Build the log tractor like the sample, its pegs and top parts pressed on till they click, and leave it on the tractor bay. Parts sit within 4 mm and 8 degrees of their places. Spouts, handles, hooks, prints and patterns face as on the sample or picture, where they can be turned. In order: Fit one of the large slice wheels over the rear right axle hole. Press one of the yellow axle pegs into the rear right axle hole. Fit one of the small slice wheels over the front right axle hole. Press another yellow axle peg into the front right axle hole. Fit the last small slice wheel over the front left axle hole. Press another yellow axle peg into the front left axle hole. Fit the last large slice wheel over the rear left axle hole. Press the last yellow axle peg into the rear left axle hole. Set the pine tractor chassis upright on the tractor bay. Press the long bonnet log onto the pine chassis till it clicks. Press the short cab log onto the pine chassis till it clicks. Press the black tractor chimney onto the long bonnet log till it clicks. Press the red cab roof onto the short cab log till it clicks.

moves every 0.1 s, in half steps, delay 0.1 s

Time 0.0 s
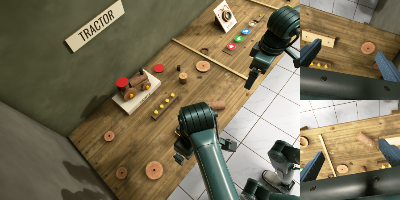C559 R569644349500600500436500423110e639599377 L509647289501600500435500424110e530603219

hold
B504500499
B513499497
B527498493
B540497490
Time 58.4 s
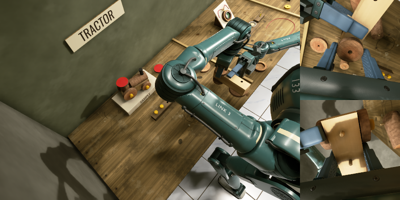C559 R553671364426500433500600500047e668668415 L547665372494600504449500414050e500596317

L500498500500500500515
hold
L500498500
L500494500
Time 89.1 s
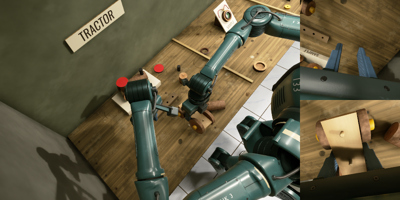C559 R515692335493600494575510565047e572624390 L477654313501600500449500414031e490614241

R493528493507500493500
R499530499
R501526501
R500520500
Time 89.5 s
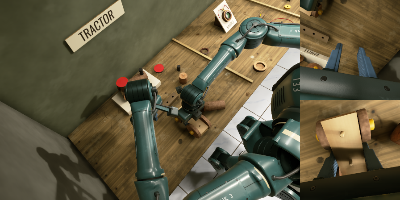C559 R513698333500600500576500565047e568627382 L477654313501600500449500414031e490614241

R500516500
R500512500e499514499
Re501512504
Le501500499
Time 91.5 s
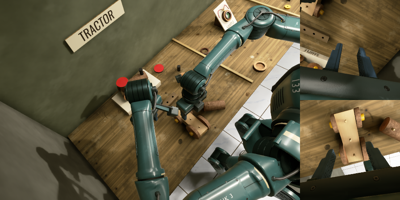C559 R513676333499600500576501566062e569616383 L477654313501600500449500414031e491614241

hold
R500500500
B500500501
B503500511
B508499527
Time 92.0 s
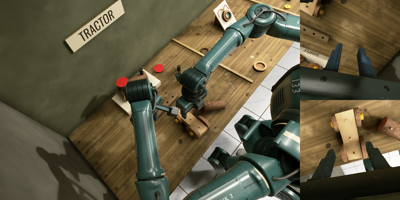C559 R513675333500600500576500566062e569615383 L477654313501600500449500414031e491614241

B514499544
B517499554
B517499556
B514499549
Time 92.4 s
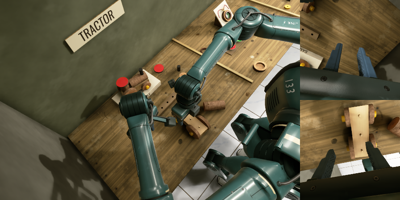C559 R507675325500600500567500574062e557615382 L474654301501600500460500409031e496614231

B510499534
B505500515
hold
hold
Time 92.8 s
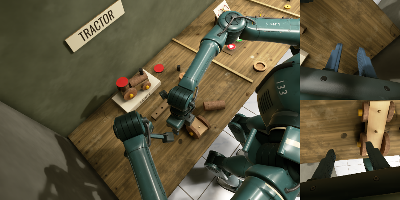C559 R503675318500600500559500581062e546615379 L472654290501600500470500405031e502614223

hold
hold
hold
R506502517500488500500 L500500500500500500533
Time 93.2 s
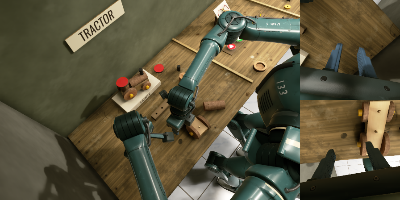C559 R503675318500600500559500581062e547615379 L473654290501600500469500405031e501614223

R512502537500476500500
R516504552500468500500
R518504556500464500500
R518504556500464500500
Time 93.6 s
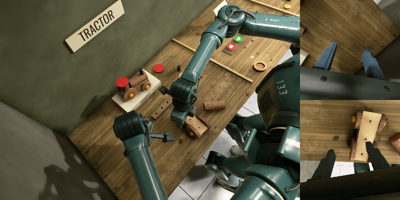C559 R505675326499600500543500590062e548615387 L473654290501600500469500405057e501614223

R519504558500462500500
R518506559500462500500
R515506559501462499500
R512508559501462499500
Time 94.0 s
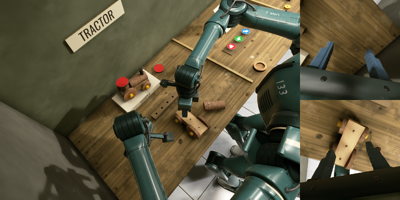C559 R509676339499600499515501599062e552616400 L473654290501600500469500405064e501614223

R511508558500462500500 L503502503
R509510559499462499500 L519508524500494500500
R506512559500462497500 L539514549500490500500
R503514559500462500500 L553522569500486500500
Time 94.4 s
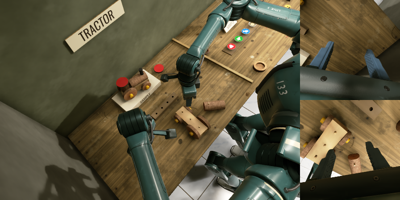C559 R511678352500600499486501599062e558617410 L475655294501600500472500404064e501614224

R502514558500462500500 L562526580500482500500
R501514559500462500500 L569530584500480500500e468472558
R498516559500462500500 L570530580503482500500
R498516559500462500500 L572534576501482499500
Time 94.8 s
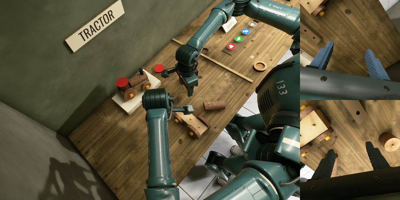C559 R511682365500600499458501591062e563620418 L489661311500600500485500401064e494610235

R499516558501464501500 L574538573501480499500
R498516559501464501500 L577542567501480499500e477482584
R499516558500462500500 L580544561503482500500
R498514559500462500500 L581546557501482501500
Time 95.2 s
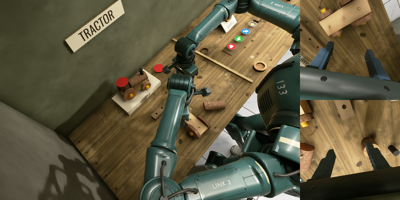C559 R511685378500600500434500575062e569622424 L506669326500600500500500400064e488606252

R496514558500462500500 L584550554501482499500
R498514551500466500500 L583550556501480499500
R499512541500472500500 L583548556501480499500
R499506524500484500500 L584548554500482500500e513510619
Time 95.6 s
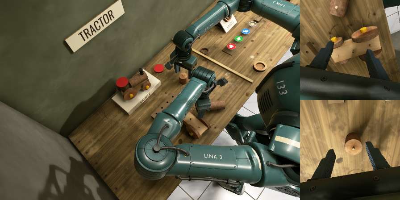C559 R510688390500600500417500555062e574624429 L524680339500600500514500401064e485606275

R500502508 L583548553500482500500e521514616
L570542546501482499500e524522596
L557534536501486499500e522522575
L533520521e513512541
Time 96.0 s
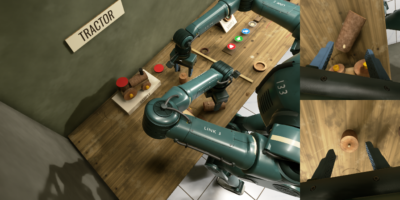C559 R510689392500600500414500551062e575625430 L540690350500600499527499404064e489609299

hold
hold
hold
hold
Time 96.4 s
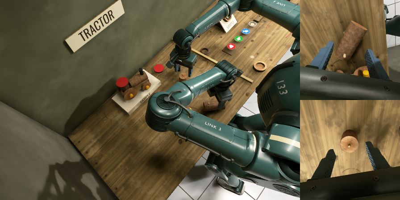C559 R510689392500600500414500552062e575625430 L543692351500600500528500404064e490611304

hold
R500510497 L499502501501510501500
R500522497 L497508503501520501500
R501528499 L499516501500522500500
R500528500501500501500 L499524501500518500500
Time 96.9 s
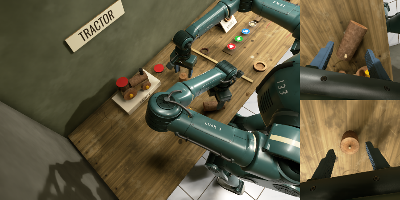C559 R510691392500600500414500552062e575626430 L542692351500600500521500402064e490611304

R500534500 L499534499500512500500
R501538499 L499540499500508500500
R500524500 L499542501
R500508500 L501540501
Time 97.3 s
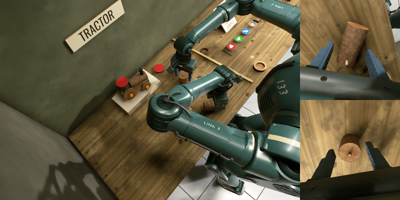C559 R510698392500600500414500552062e574629429 L542699351500600500511500401064e490616306

L501524499
hold
hold
L499500501500500500460
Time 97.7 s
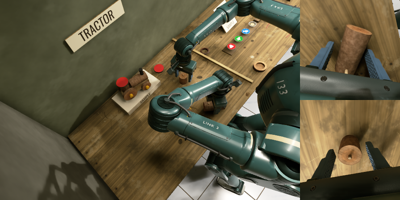C559 R510699392500600500414499552062e574630429 L542705351500600500511500401064e490619307

L499500501500500500460
L500500500500500500460
L501500499500500500460
L500500500500500500460
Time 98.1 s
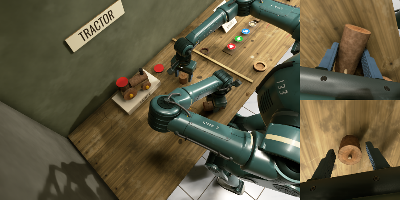C559 R510699392500600500414499552062e574630429 L542705351500600500511500401044e490619307

L500500500500500500490
L500498500500500500490
L500484500500500500490
L497466500
L489444494500508500500
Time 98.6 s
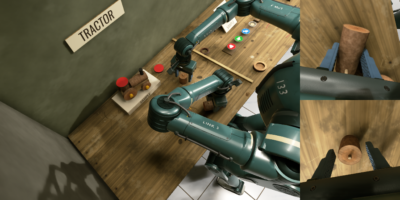C559 R510699392500600500414500552062e574630429 L542702351500600500511500401043e490618307

L477430489500518500500
L466430483500526500500
L459436479500530500500
L455438478499534501500
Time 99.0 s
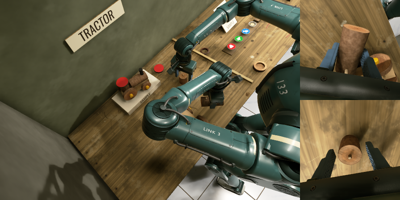C559 R510699392500600500414499552062e574630429 L536688349500600501496501400043e488610298

L452440478499536501500e494468438
L452444478499534501500e495472436
L453448476500534500500
L453464476500534500500
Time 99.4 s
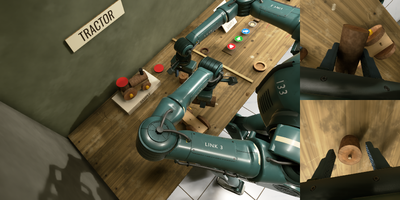C559 R510699392500600500414500552062e574630429 L526675344500600501470501405043e486604284

L450480474499534501500
L447498471499536501500
L449516469499536501500
L446534467499534501500
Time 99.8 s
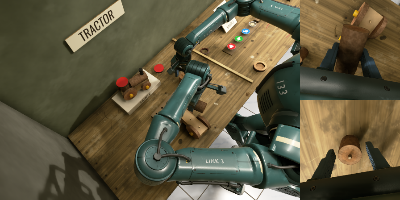C559 R510699392500600500414499552062e574630429 L515672338500600501446501416043e485605271

L447542465500534500500
L454540469500530500500
L464532476499524501500e501516470
L481520487499514501500e501504487
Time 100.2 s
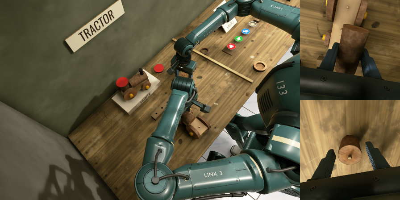C559 R510699392500600500414499552062e574630429 L505681331500600500427501431043e485612260

L494506497
hold
hold
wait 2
L516500515
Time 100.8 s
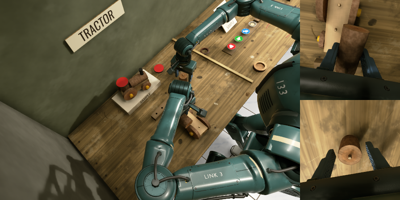C559 R510699392500600500414500552062e574630429 L503682330500600500425500434043e485612259

L530502529
L529504531
L521508524
L516510515
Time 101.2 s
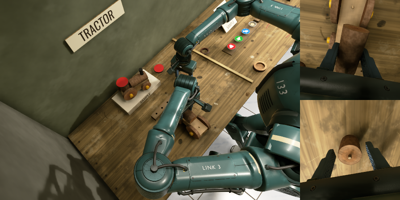C559 R510699392500600500414500552062e574630429 L508683335500600500425500434043e484612265

L510512510
L504520504
L500524500
L501516499
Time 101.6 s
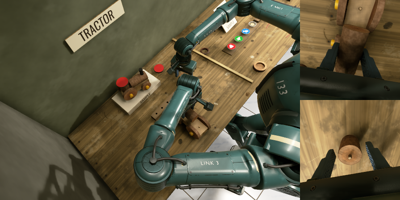C559 R510699392500600500414499552062e574630429 L510687337500600500425500434043e483613269

hold
L500500500
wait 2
L499502499
L497506500
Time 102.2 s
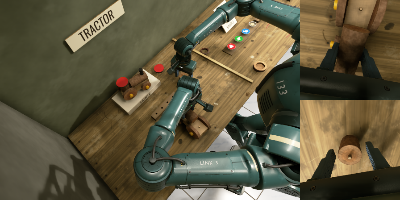C559 R510699392500600500414499552062e574630429 L510688337500600500425500434043e483615269

L496510501500502500500
L494514503
L499518501
L501520499
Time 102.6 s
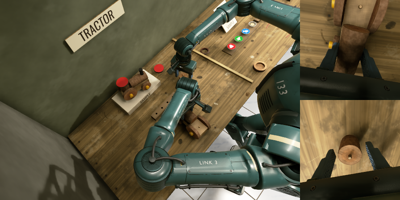C559 R510699392500600500414499552062e574630429 L509690337500600500424500435043e483616270

L501516499
hold
hold
L499510499
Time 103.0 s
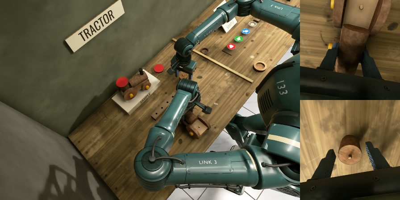C559 R510699392500600500414499552062e574630429 L510692337500600500424500435043e483617270

L499514499
L500514497
L500516497
hold
